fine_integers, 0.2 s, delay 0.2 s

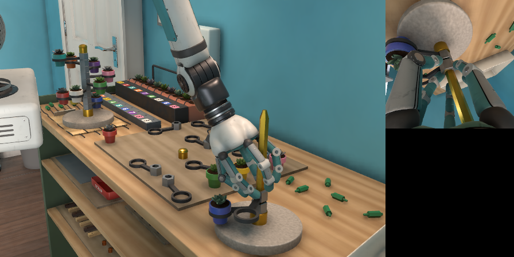R 564 -137 104, 37 -40 -84, 57 -61 55, 54, tips 0 -35 146, 20 -5 152, 20 28 146, -20 28 146, -19 -4 152. Camera 160 -844 504, 33 89 -33, 94 -35 0
56402,-13669,10428,24103,9455,2728,5376,0,-3508,14621,2038,-452,15221,2033,2841,14616,-2025,2808,14639,-1902,-420,15185

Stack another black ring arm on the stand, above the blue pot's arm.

56456,-13693,10317,24102,9455,2722,5657,0,-3658,14621,2151,-451,15227,2133,2991,14616,-2125,2958,14639,-2015,-421,15194
